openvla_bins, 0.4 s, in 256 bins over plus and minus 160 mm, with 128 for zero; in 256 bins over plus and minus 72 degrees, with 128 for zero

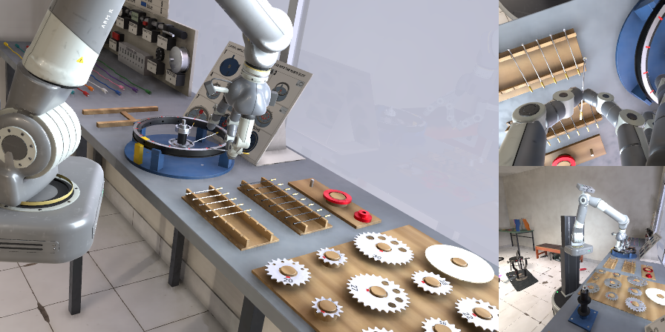R -40 -43 1206, -28 84 46, -23 -53 82, 0, tips 0 -11 176, 30 106 171, 0 10 178, -30 106 170. Base. Camera 552, 15 -91 -38

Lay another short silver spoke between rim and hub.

105 92 194 126 144 140 0 128 128 128 128 128 128 128 128 128 128 128 128 128 128 128
